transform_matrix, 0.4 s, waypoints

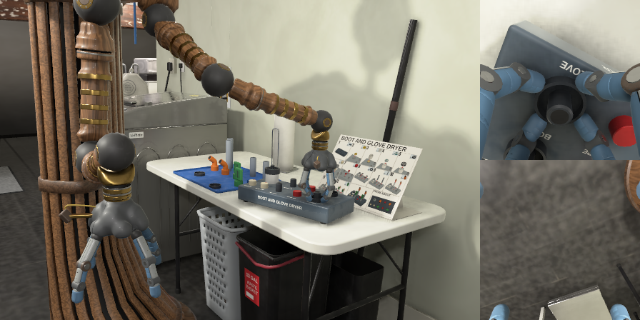R 301 -601 91, 0 0 -100, 42 91 0, 195, tips 0 -110 179, 109 0 179, 0 109 179, -109 0 179. L 729 159 88, 0 0 -100, -75 -66 0, 52, tips 0 36 178, 36 0 178, 0 -36 178, -36 1 178. Base. Camera 720 -1439 547, -17 96 -20, 98 18 2
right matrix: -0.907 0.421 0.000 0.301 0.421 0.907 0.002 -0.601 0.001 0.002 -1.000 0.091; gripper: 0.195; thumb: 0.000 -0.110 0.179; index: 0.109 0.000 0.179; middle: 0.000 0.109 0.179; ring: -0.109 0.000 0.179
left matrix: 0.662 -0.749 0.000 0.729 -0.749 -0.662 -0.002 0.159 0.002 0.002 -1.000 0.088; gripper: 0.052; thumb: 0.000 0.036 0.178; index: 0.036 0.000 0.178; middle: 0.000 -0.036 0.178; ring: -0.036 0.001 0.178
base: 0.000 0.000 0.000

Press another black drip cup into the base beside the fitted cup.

left matrix: 0.663 -0.749 -0.001 0.729 -0.749 -0.663 -0.002 0.159 0.001 0.002 -1.000 0.090; gripper: 0.057; thumb: 0.000 0.039 0.178; index: 0.039 0.000 0.178; middle: 0.000 -0.038 0.178; ring: -0.039 0.001 0.178
